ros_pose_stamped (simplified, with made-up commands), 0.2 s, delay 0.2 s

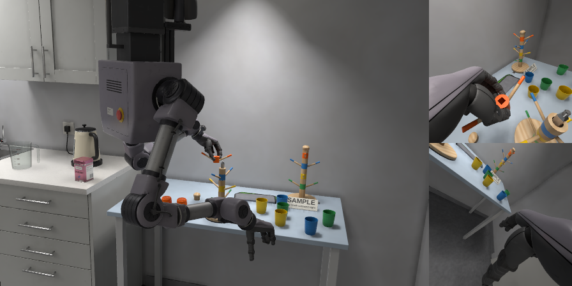R 302 -328 914, 17 -17 -97, 97 22 13, 96, tips 15 -12 123, 26 105 124, 5 106 125, -11 40 66, -27 37 59. L 559 280 1071, 10 -45 -89, -97 -23 1, 26, tips 16 -25 124, 22 -66 125, 5 -65 125, -12 -43 56, -28 -40 51. Base. Camera -582 -1200 1568, 59 78 -22, 80 -60 3
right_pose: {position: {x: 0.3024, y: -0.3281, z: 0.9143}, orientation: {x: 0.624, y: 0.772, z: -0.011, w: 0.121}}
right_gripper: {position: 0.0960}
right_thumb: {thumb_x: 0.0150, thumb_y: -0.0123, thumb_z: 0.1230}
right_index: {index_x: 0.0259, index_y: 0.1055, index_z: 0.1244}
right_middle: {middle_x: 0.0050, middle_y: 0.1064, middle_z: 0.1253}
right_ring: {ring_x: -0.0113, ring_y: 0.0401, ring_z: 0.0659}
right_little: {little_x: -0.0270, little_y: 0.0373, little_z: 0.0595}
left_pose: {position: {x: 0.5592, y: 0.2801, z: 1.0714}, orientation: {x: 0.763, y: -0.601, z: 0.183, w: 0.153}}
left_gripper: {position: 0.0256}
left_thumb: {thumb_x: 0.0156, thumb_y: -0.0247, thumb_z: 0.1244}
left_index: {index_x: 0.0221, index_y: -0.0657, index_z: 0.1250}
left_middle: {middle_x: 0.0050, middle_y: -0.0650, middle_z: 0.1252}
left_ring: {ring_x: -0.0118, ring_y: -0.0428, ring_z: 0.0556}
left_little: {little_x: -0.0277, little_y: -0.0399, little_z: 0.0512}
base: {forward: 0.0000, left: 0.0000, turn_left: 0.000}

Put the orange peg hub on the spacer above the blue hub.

right_pose: {position: {x: 0.3026, y: -0.3281, z: 0.9144}, orientation: {x: 0.623, y: 0.772, z: -0.011, w: 0.122}}
right_thumb: {thumb_x: 0.0150, thumb_y: -0.0120, thumb_z: 0.1231}
right_index: {index_x: 0.0259, index_y: 0.1054, index_z: 0.1244}
right_ring: {ring_x: -0.0112, ring_y: 0.0396, ring_z: 0.0664}
right_little: {little_x: -0.0269, little_y: 0.0373, little_z: 0.0594}
left_pose: {position: {x: 0.5274, y: 0.2147, z: 1.1362}, orientation: {x: 0.659, y: -0.714, z: 0.160, w: 0.174}}
left_gripper: {position: 0.0108}
left_thumb: {thumb_x: 0.0163, thumb_y: -0.0375, thumb_z: 0.1214}
left_index: {index_x: 0.0222, index_y: -0.0609, index_z: 0.1239}
left_middle: {middle_x: 0.0050, middle_y: -0.0562, middle_z: 0.1216}
left_ring: {ring_x: -0.0117, ring_y: -0.0428, ring_z: 0.0556}
left_little: {little_x: -0.0275, little_y: -0.0400, little_z: 0.0511}
